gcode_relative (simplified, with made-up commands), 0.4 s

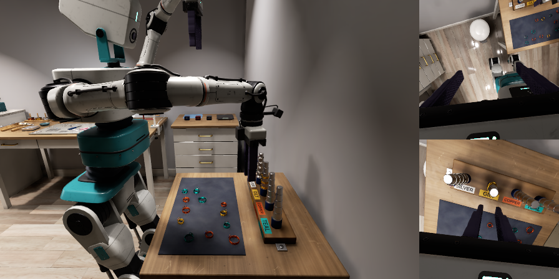R 558 -144 96, 1 0 -100, 23 -97 0, 29. L 340 180 514, 0 0 -100, 0 -100 0, 128. Base. Camera 511 -769 420, -12 94 -31, 99 12 -2

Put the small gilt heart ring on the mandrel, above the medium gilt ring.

T1 G91 G1 X-21.7 Y-16.2 Z-7.7 A0.3 B0.0 C42.9 S29.4
